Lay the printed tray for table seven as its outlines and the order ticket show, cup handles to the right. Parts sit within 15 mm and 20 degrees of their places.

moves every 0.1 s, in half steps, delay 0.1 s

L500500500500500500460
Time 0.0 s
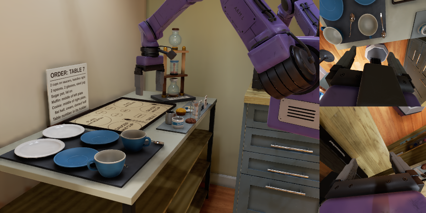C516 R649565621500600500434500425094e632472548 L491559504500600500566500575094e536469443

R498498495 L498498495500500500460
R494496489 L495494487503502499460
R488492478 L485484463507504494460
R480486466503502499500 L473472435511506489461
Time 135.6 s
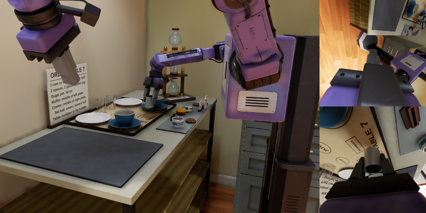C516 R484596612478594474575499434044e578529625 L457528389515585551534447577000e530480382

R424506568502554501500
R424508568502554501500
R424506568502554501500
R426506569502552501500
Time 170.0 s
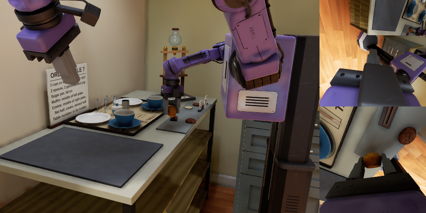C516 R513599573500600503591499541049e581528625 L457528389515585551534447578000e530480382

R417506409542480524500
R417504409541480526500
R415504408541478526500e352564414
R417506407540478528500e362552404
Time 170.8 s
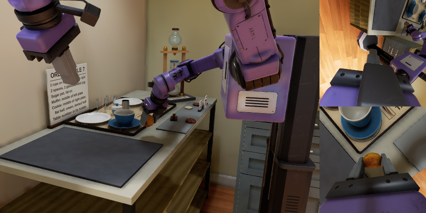C516 R485601542465583544578500562049e530550598 L457528389515585551535447578000e530480382

R416502406536478532500
R417504407536480532500
R420506406532480533500e449506379
R425510410527482529500e465516386
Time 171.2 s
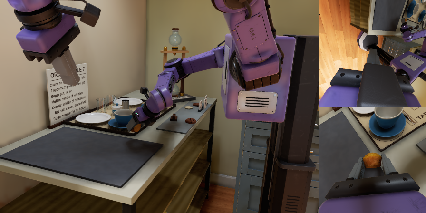C516 R473601529449567553572500570049e518547583 L457528389515585551534447577000e530480382

R442516430521486522500
R462520456514490514500
R482518482
hold
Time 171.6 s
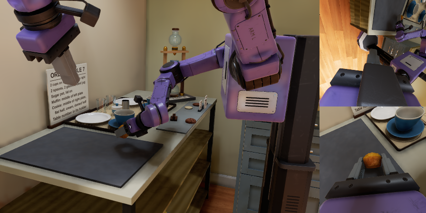C516 R463604517436553556566500575049e513550565 L457528389515585551534447577000e530480382

hold
hold
hold
hold
hold
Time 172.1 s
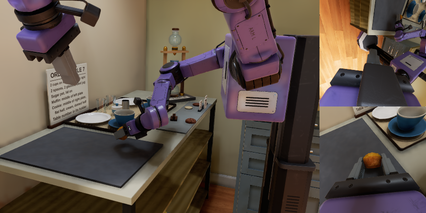C516 R463604517436553556566500575049e513550565 L457528389515585551534447577000e530480382

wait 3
R499516502
R499532502
R500538500e506516492
R502532501500500500523
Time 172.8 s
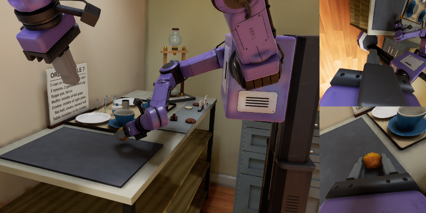C516 R463606518436553556566500575049e513550565 L457528389515585551534447577000e530480382

R503520499
hold
hold
R500500500
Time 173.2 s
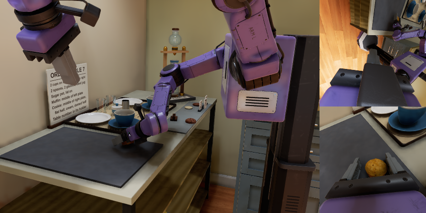C516 R463611517436553556566500575072e514552564 L457528389515585551534447577000e530480382

hold
R499500502498500499500
R497500503489500489500
R495500507481500477500
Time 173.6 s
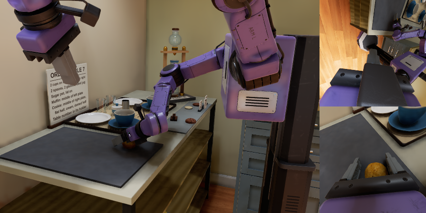C516 R463611517436553556566500575072e514552564 L457528389515585551534447577000e530480382

R496502505473500467500
R499502502470500464500e503482545
R501504498468500463500
R503502497468500463500
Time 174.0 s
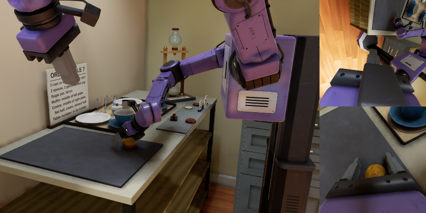C516 R463611518449573545566499575072e514549570 L457528389515585551534447577000e530480382

R503502497468500463500e510494539
R503502497465500464500
R503502497465500464500
R503502497467500465500e512504529
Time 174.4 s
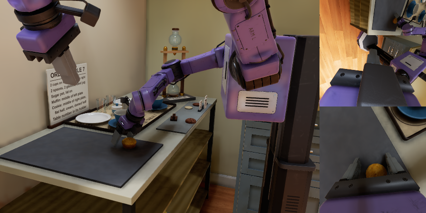C516 R463612518463587533566500575072e515548575 L457528389515585551534447577000e530480382

R504502495468500463500
R504502495468500463500
R504500495468500463500
R506500496468500463500e511512511
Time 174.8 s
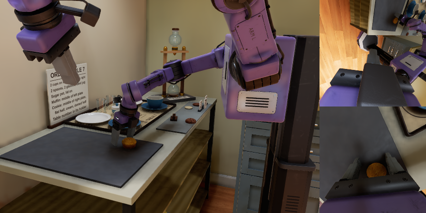C516 R464612517485598514566500575072e517548580 L457528389515585551534447577000e530480382

R506500496468500463500
R505500498468500463500
R503500497468500463500
R503498497467500465500
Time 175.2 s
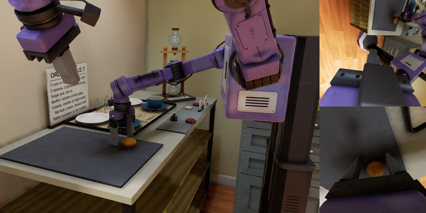C516 R465612516505600496566500575072e518550580 L457528389515585551535447577000e530480382

R504498495467500465500
R506498496468500463500e500514485
R506498496468500463500
R504498495468500463500
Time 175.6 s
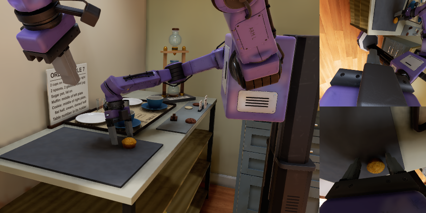C516 R465612516525594478566500575072e518552578 L457528389515585551534447577000e530480382

R503498497468500463500
R503498497469500465500
R503498499478500476500
R503498499486500486500
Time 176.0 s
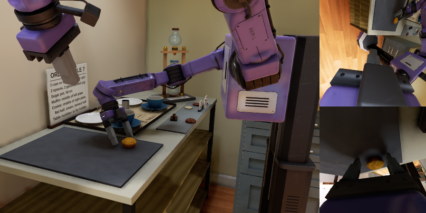C516 R466611515541584464566500575072e517553574 L457528389515585551534447577000e530480382

hold
hold
hold
hold
R502502501512500514506
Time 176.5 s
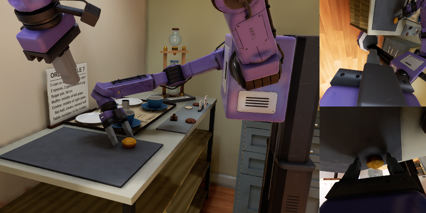C516 R466611515545581461566500575072e516553572 L457528389515585551534447577000e530480382

R504504502522500524500e511502531
R508504501531500535500
R511502500532500537500
R511502500533500540500
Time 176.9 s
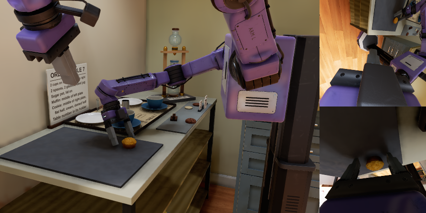C516 R467612515531591473566500575078e518553577 L457528389515585551534447577000e530480382

R508502501533500540500
R506502500533500540500e504490521
R505502498533500540500
R505502498533500540500
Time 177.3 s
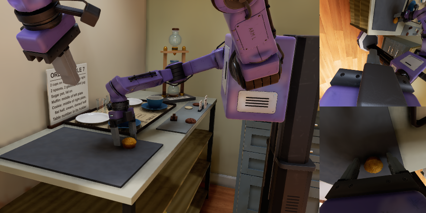C516 R468612515510599491566500575078e519551582 L457528389515584551534447577000e530480382

R506502496534500538500
R504500495534500538500e492492488
R504500495534500538500
R504500495533500540500
